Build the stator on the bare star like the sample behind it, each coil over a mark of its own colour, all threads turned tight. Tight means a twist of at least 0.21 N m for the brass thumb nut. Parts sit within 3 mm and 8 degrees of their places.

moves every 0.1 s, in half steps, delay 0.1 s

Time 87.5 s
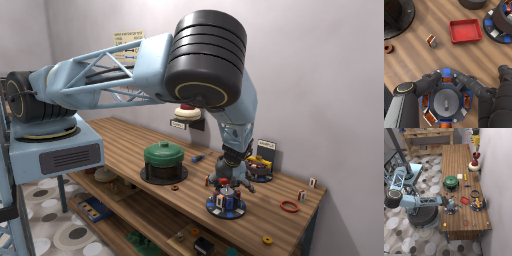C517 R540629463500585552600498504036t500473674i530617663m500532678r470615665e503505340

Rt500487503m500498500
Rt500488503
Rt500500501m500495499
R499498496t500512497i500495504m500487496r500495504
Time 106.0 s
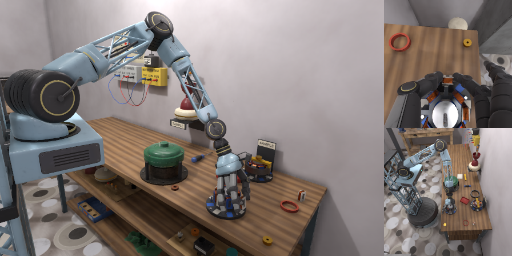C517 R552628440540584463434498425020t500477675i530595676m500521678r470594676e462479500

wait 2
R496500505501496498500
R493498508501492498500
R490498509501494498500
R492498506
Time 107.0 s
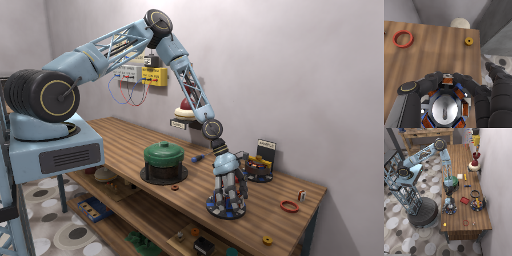C517 R551628442542583465437499423020t500477675i530595676m500520678r470594676e461477500

R497510501506500508500
R498504499511500512500
R497502501514500515500
R495500502514500515500
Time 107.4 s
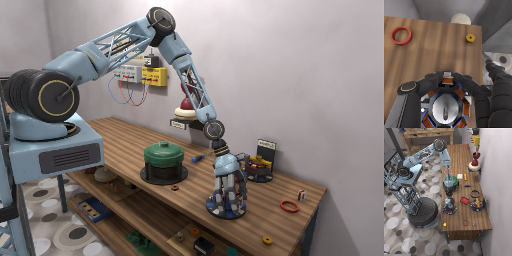C517 R550629443539586468437499423020t500477675i530595676m500520678r470594676e466474495

R495500502509498511500
hold
Rt500515495m500478491
hold
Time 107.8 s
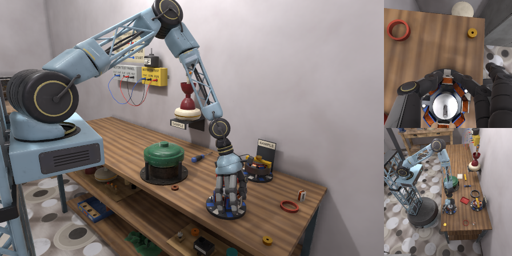C517 R550629443532591473437500423020t500477675i530595676m500520678r470594676e472468486

hold
Rt500508497m500488496
R497500501t500500499m500499500
Rt500499500m500501500
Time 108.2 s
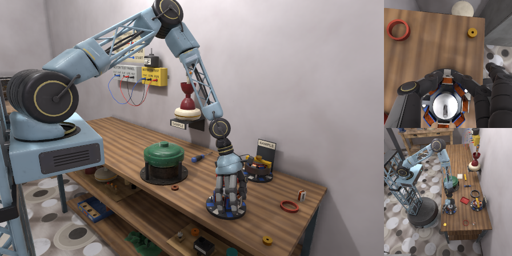C517 R550629443532591474437500423020t500477676i530595676m500520678r470594676e472468485

R497500503
Rt500499500m500501500
Rm500501500
Rt500495500i500502499m500505500r500502499
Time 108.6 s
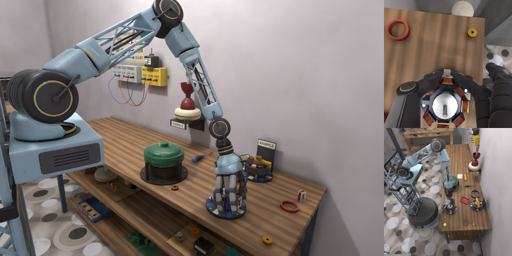C517 R550629443532591474437500423024t500475676i530595676m500522678r470594676e472468485

R499498502500500500500t500498500i500510495m500502500r500510495
R501494503503504503500t500494500i500512494m500504500r500512494
R506490500508506509500t500499500i500527482m500499500r500527482
R513492492512504515500i500516489m500499500r500518488
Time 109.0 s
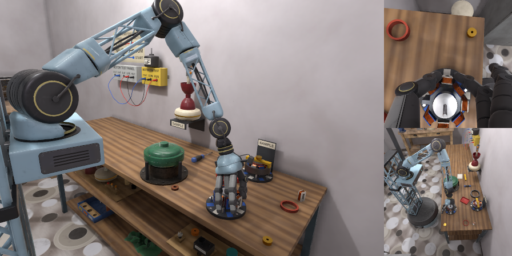C517 R550629443531591474436500423030t500472676i530603672m500525678r470602672e473467484

R519500483515502518500i500515489r500515489
R519512481519502519500t500505500m500496500
R517516487519500519500m500496500e567490403
R511510491513500513500t500504500e544494433
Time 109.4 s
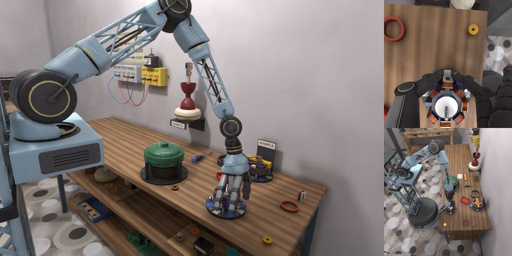C517 R553629441520596482434500425028t500473676i530624658m500524678r470624658e482464471

Ri500499501m500496499r500499501e519498469
Rt500508498i500496504m500488496r500495504
Rt500502500i500500499m500498500r500500499
Rt500501500i500501499m500499500r500501499
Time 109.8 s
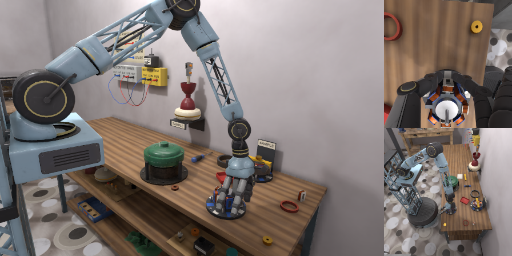C517 R554630440514598487434500425016t500477675i530624658m500517677r470623658e487463463

R500500500t500505498i500499500m500494498r500498502
R494500506t500499501i500503497m500502501r500502499
R488500511t500503499i500502498m500497499r500499501
R483500513t500498501i500505496m500506502r500502498
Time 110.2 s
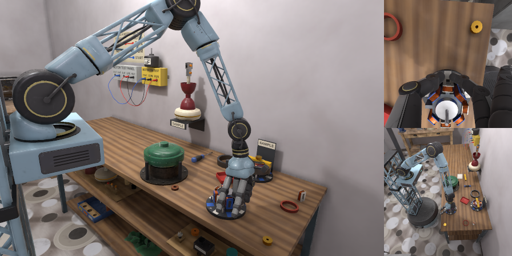C517 R554630440514598487434500425009t500481674i530619662m500513676r470623659e487463463

R485500512t500499501
R488500511i500505496r500504496
R491500508t500499501i500504496
R494500504i500502498
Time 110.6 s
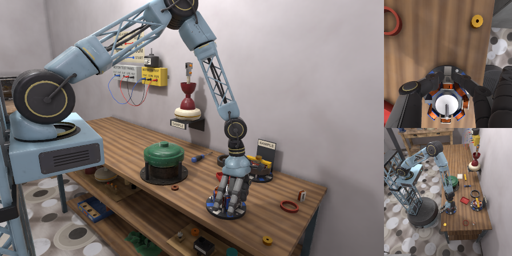C517 R551630443515598487434500425015t500479676i530622659m500518677r470621660e485462465

hold
hold
R505480498t500501500m500500501
R516460495t500499500m500502501
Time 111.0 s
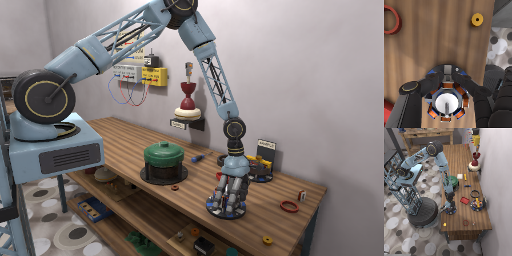C517 R550630443514598487434500425017t500479676i530624657m500519678r470621660e485462465

R546448503498506499500t500495499m500506500
R571456516498512499500t500491500m500509500
R590472527497516497500t500491500m500509500
R597484527497518497500
